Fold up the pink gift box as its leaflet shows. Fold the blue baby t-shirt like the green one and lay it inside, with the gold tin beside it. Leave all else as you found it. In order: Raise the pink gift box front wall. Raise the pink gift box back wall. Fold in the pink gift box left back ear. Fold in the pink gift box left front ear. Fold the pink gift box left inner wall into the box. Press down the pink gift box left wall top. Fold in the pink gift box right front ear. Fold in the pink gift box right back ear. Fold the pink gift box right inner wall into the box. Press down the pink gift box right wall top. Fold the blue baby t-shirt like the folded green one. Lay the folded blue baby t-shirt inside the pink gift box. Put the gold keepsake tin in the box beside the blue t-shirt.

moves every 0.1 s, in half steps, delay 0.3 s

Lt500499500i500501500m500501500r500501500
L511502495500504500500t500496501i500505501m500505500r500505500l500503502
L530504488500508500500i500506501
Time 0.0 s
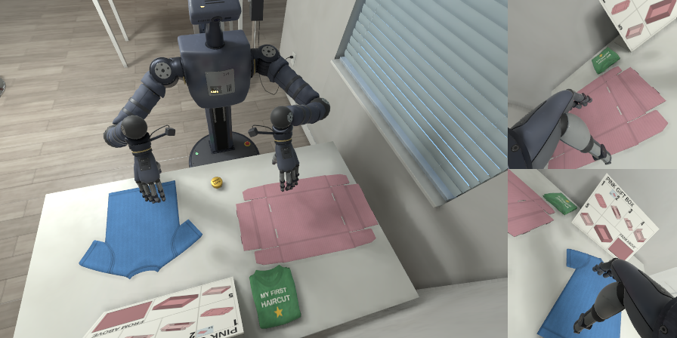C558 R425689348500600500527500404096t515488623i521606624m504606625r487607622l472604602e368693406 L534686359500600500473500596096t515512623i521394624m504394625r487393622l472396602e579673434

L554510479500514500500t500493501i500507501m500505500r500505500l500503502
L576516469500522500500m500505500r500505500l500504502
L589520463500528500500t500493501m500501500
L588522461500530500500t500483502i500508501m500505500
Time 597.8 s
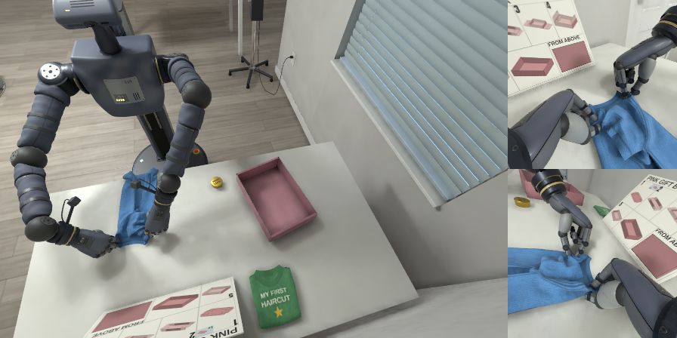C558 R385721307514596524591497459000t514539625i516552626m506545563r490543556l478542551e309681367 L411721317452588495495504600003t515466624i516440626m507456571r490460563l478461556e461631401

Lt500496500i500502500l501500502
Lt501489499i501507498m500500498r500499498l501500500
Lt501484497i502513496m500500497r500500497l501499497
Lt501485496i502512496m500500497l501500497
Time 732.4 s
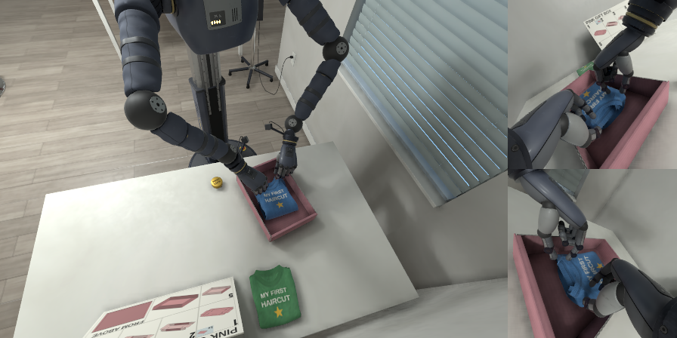C558 R516712358514599496588486455011t515528625i515565625m506543574r490540566l478539560e440605355 L535712375476594476497524597007t515469624i515438625m506457574r490460566l479461560e584623460

R486476502504506489500e468494493 L508474512494496501500
R479474503502506490500e457496493 L512472516494496501500
R475472503502506490500 L513470518492498502500
R472474502502506490500 L516470521492498502500
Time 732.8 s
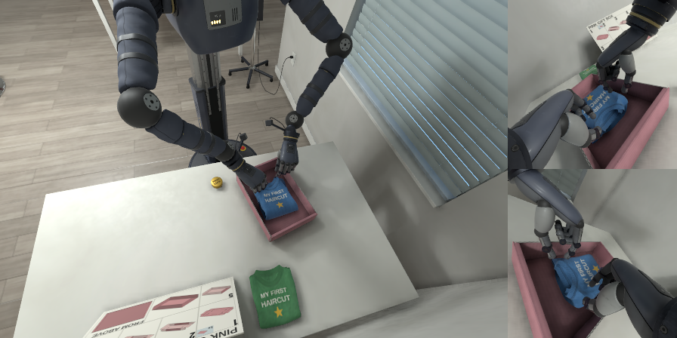C558 R515707358517599497587484453011t515528625i515565625m506543574r490540566l478539560e438602353 L536707375476594474496526596007t515469624i515438625m506457574r490460566l479461560e587620461

R470474503502506490500 L518470525494496501500
R470474503503504492500 L518470525494496501500
R480484500502502495500 L512482516
R494494501
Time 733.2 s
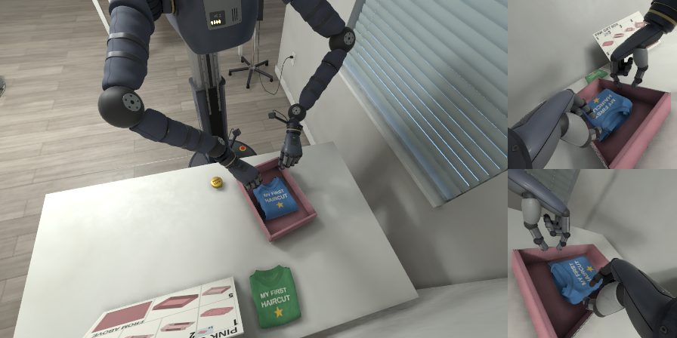C558 R510700359525597498583478448011t515528625i515565625m506543574r490540566l478539560e428601352 L540700379477592468493532595007t515469624i515438625m506457574r490460566l479461560e591618468

hold
hold
R500500500
hold
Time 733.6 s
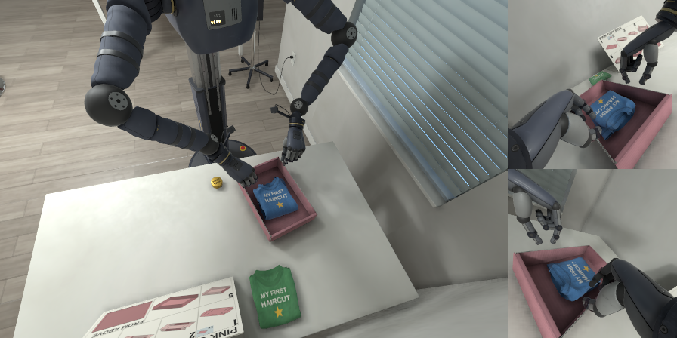C558 R506697360528596498581475447011t515528625i515565625m506543574r490540566l478539560e422600352 L542696382477591465492534594007t515469624i515438625m506457574r490460566l479461560e593616473

hold
R498500501 L500498500
hold
hold
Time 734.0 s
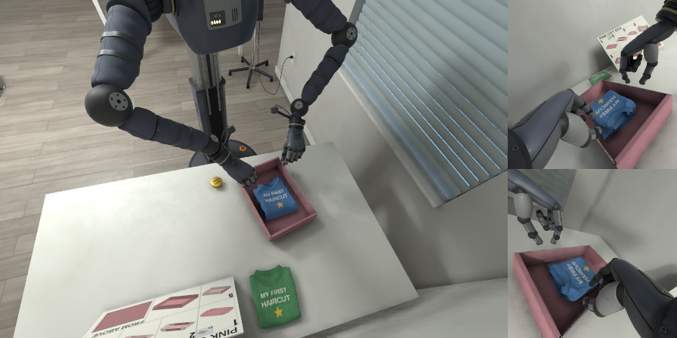C558 R506698360528596498581476447011t515528625i515565625m506543574r490540566l478539560e422600352 L542697382477591465492534594007t515469624i515438625m506457574r490460566l479461560e593616473

hold
Rt500499500i500502501m500500501
Rt500491501i500512502m499501510
Rt500477502i503526502m499509532
Rt500466500i507533499m498537548
